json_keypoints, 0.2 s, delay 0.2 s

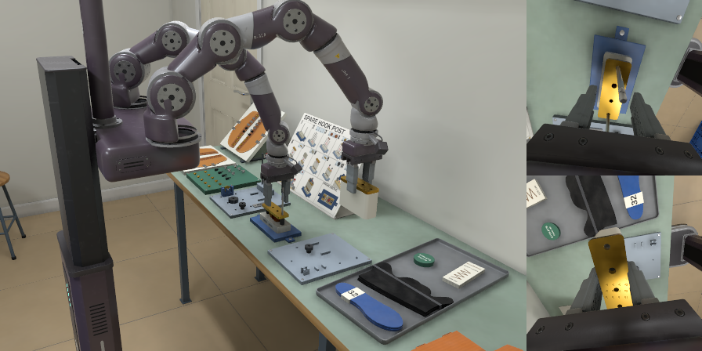R 507 -336 259, 0 1 -100, -100 -1 0, 39. L 444 -17 107, -1 1 -100, -100 0 1, 52. Base. Camera -273 -1250 742, 44 82 -36, 88 -47 1
{"right": {"points": [506.6, -336.3, 379.0, 536.6, -335.4, 259.1, 477.1, -335.7, 259.0]}, "left": {"points": [445.0, -17.6, 226.6, 407.5, -16.7, 107.0, 479.7, -16.8, 106.2]}, "base": [0.0, 0.0, 0.000]}

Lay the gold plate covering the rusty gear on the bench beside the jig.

{"right": {"points": [505.9, -336.0, 382.2, 516.4, -335.2, 262.3, 496.0, -335.3, 262.2]}, "left": {"points": [443.0, -17.5, 195.8, 406.4, -17.0, 75.9, 478.6, -17.1, 75.6]}, "base": [-0.2, 0.0, 0.000]}
